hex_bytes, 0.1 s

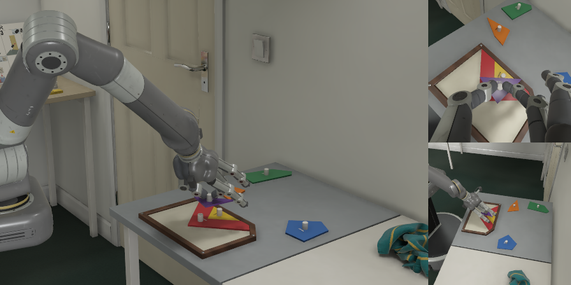R -16 718 1720, 23 81 54, 96 -12 -23, 8, tips 0 -16 175, 30 94 176, 0 15 177, -30 95 176. Camera 812, 0 32 95, 100 0 0

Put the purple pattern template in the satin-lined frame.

8347C582089682674BFFF800800800800800800800800800800800800
